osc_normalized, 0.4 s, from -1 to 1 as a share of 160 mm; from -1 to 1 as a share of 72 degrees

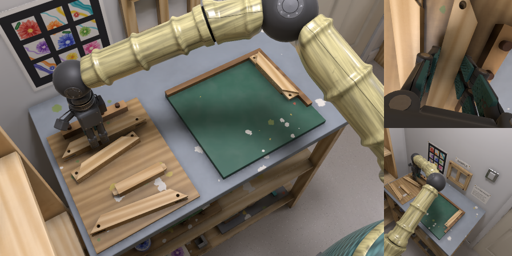R 810 161 46, 0 1 -100, 98 -18 0, 36. Base. Camera 232 304 890, 41 -36 -84, -66 -75 0

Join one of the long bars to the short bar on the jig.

[-0.026, -0.172, 0.349, 0.001, 0.007, -0.162, 1.00, 0.000, 0.000, 0.000]
